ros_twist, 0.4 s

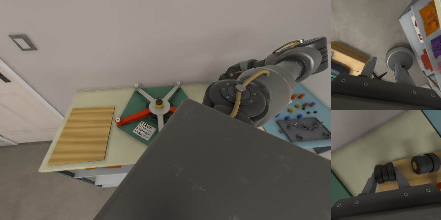R 144 -803 78, 18 -43 -88, -93 -38 0, 45. L 400 309 203, 0 1 -100, -12 -99 0, 51. Base. Head -57 52. Camera 91 -64 709, 33 -52 -79, -84 -54 0

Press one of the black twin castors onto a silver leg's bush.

right_twist: {linear: {x: 0.125, y: 0.053, z: 0.129}, angular: {x: -0.01, y: 0.00, z: 0.12}}
right_gripper: {position: 0.033}
left_twist: {linear: {x: 0.000, y: 0.000, z: 0.000}, angular: {x: 0.00, y: 0.00, z: 0.00}}
left_gripper: {position: 0.051}
cmd_vel: {linear: {x: 0.000, y: 0.000}, angular: {z: 0.000}}
head: {pan: 0.00, tilt: 0.00}
